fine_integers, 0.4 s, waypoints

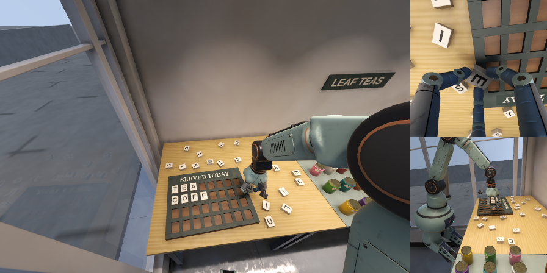R 399 53 78, 1 -1 -100, 35 94 0, 31, tips 0 -23 146, 20 11 146, -21 12 146. Base. Camera 62 220 671, 74 9 -66, 12 -99 0
39938,5305,7776,5573,30777,-54,3093,0,-2309,14589,2003,1111,14595,-2137,1177,14560,0,0,0

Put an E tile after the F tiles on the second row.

37729,16463,7426,15043,27477,876,1610,0,-1696,14374,1018,685,14193,-1144,668,14135,-21,-3,0
